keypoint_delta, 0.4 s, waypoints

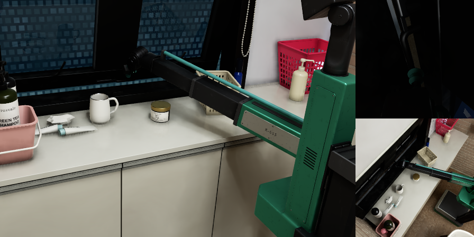R -196 652 1851, -32 71 63, -35 -71 61, 40. Camera 752, 2 42 91, 100 -6 0

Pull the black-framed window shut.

R484514525500501498499501498
